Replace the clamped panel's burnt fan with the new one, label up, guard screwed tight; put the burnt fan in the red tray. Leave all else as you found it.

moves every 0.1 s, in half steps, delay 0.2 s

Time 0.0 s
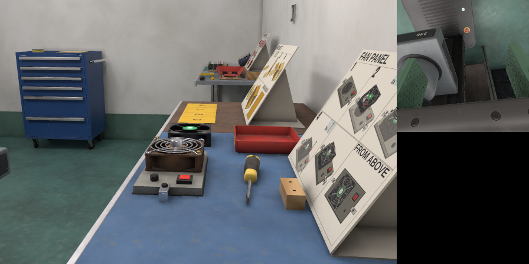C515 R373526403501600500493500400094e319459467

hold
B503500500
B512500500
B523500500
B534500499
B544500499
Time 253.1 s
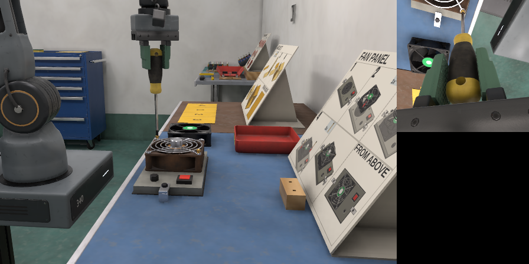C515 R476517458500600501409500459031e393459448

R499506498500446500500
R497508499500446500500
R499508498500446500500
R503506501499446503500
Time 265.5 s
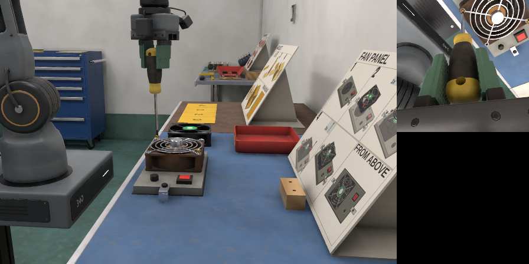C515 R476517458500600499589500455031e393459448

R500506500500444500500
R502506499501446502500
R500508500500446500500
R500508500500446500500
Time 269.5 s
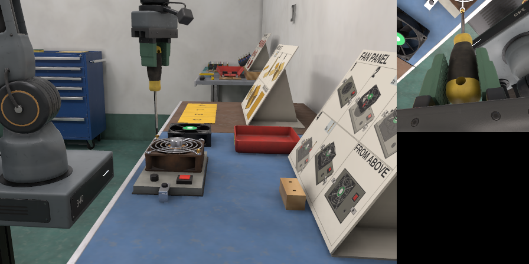C515 R476515458499600501436500423031e393459448

R500500500500568500500
R498500501499532498500
hold
R500500500500500500500
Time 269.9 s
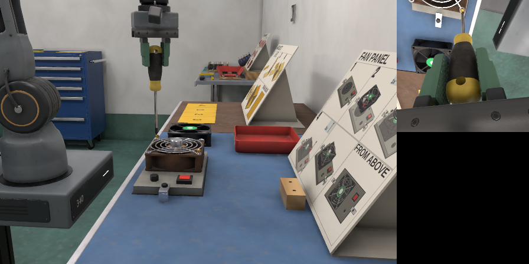C515 R476515458499600501404500472031e393459448

hold
hold
hold
hold
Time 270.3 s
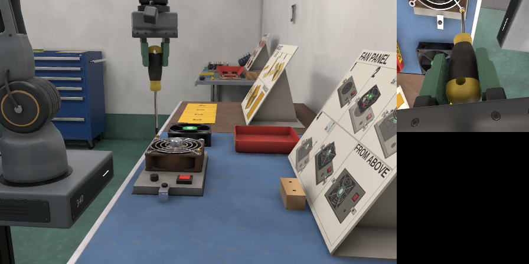C515 R476515458500600501403500476031e392459448

hold
R499498498
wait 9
R502500499
hold
R502498499
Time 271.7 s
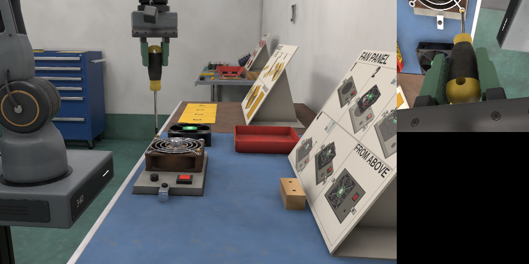C515 R476515458500600501403500476031e392459448

hold
hold
hold
hold
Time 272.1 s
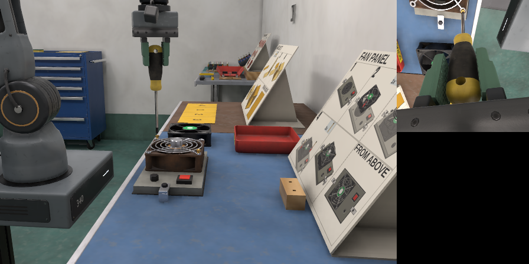C515 R476515458500600501403500476031e392459448

hold
R500502500
hold
R500504500
R500504500
R498504501
R498504501
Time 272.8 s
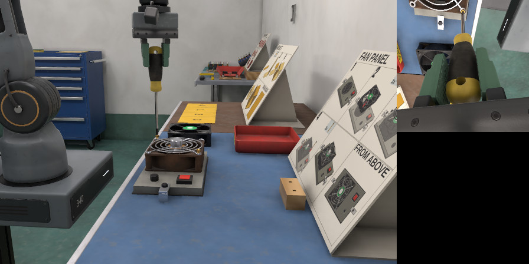C515 R476516458500600501403500476031e392459448

R500504500
R500504500
R500504500
hold
hold
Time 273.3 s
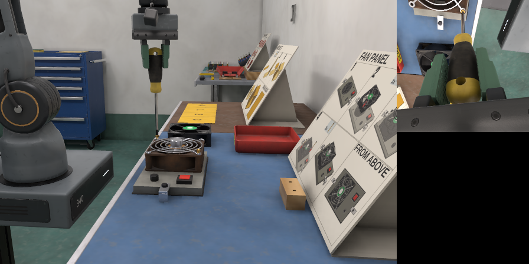C515 R476516458500600501403500476031e392459448

hold
R500506500
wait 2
R500506500
R498506501500488500500
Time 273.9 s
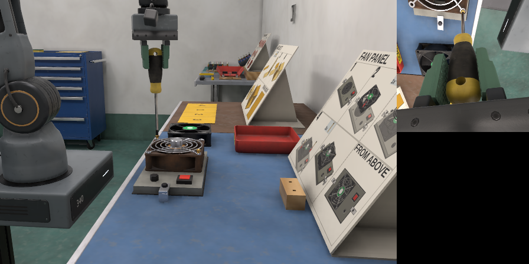C515 R476517458500600501403500476031e392459448

R498506501500464500500
R502508499501448502500
R501508497501442502500
R502508499501442502500
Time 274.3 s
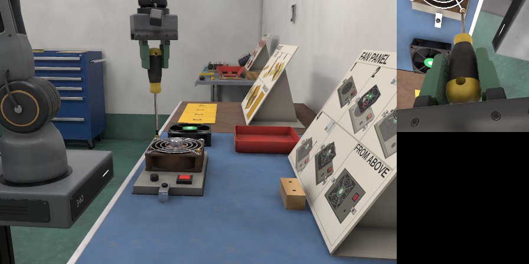C515 R476517458501600501409501459031e392459448

R500506500500440500500
R499506503498440501500
R500508500500440500500
R497506499500440500500
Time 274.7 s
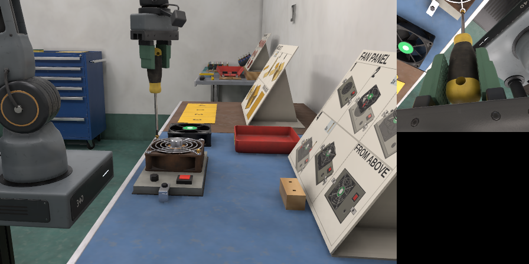C515 R476517458499600501434500425031e393459448

R502506499501442502500
R499506503498440501500
R499508498500440500500
R498508501500442500500
